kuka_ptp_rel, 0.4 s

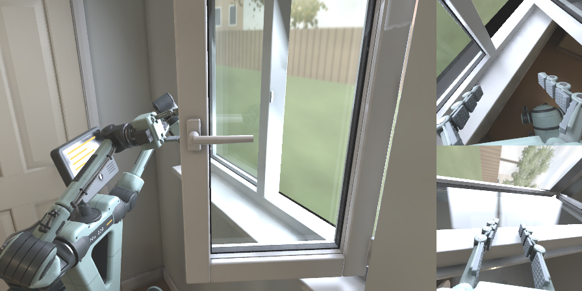R joints 140 37 -76 105 -138 82 -17, 526 -113 1492, 96 -2 27, -27 -12 96, 48. L joints 167 49 -108 102 -63 97 -129, 437 216 1267, 61 0 -79, 0 -100 0, 116. Torso joints 285. Camera 762 -812 1686, -24 91 -33, 97 25 0

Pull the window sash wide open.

R: PTP_REL {A1 -0.36, A2 9.60, A3 1.01, A4 2.41, A5 3.24, A6 -4.96, A7 -5.01}
R: GRIP(47.8)
L: PTP_REL {A1 0.03, A2 0.17, A3 -0.01, A4 0.05, A5 -0.02, A6 0.04, A7 -0.06}
